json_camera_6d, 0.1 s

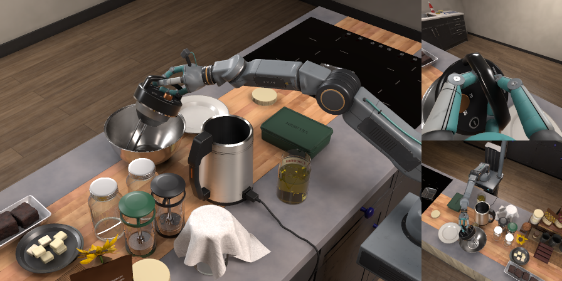R -156 -183 1790, -93 9 35, 33 -21 92, 19, tips 0 -22 150, -4 -2 141, -22 14 148. Camera 1235, 1 -78 -63
{"arm": {"position": [-0.156, -0.183, 1.790], "rotation": [-0.156, -0.975, -0.162, 0.329, -0.205, 0.922], "gripper": 0.019, "thumb": [0.000, -0.022, 0.150], "index": [-0.004, -0.002, 0.141], "middle": [-0.022, 0.014, 0.148]}}

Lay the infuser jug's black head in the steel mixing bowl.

{"arm": {"position": [-0.157, -0.179, 1.795], "rotation": [-0.112, -0.986, -0.126, 0.339, -0.157, 0.928], "gripper": 0.024, "thumb": [0.000, -0.024, 0.150], "index": [-0.004, -0.002, 0.141], "middle": [-0.027, 0.014, 0.149]}}
